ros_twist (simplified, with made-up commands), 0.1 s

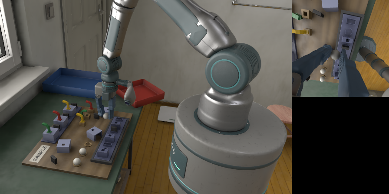R 354 -365 116, 0 1 -100, -89 46 0, 26. Base. Camera 436 630 777, -21 -85 -49, -98 20 7

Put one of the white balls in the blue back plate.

twist: {linear: {x: -0.139, y: -0.123, z: -0.080}, angular: {x: 0.00, y: -0.02, z: 0.26}}
gripper: {position: 0.022}
cmd_vel: {linear: {x: 0.000, y: 0.000}, angular: {z: 0.00}}
